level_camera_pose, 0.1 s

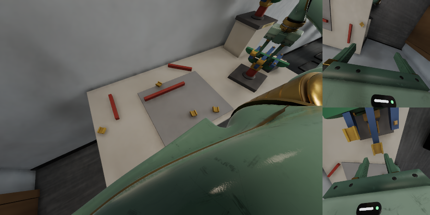R 537 335 522, 1 100 1, 70 0 -72, 44. L -438 136 130, 0 100 0, -82 0 -57, 110. Base. Head -34 59. Camera 576, 0 85 52, 100 0 0
R634584381501600501570500428044 L391534282500600500418500443110 B500500500 E500500

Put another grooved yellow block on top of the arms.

R623585376501600500572499431048
